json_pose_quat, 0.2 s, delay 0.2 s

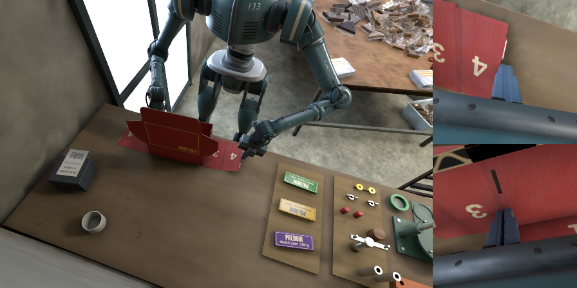R 470 -209 18, 48 7 -88, -13 99 0, 2. L 398 192 20, 3 -22 -98, -11 97 -22, 0. Base. Camera 951 214 878, -54 -15 -83, -36 93 6
{"right": {"position": [0.470, -0.209, 0.018], "rotation": [0.248, -0.065, 0.966, 0.018], "gripper": 0.002}, "left": {"position": [0.398, 0.192, 0.020], "rotation": [0.009, -0.058, 0.992, -0.110], "gripper": 0.000}, "base": [0.000, 0.000, 0.000]}

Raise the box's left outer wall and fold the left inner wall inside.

{"right": {"position": [0.470, -0.208, 0.007], "rotation": [0.239, -0.063, 0.969, 0.021], "gripper": 0.000}, "left": {"position": [0.402, 0.158, 0.067], "rotation": [0.050, -0.065, 0.967, -0.242]}}
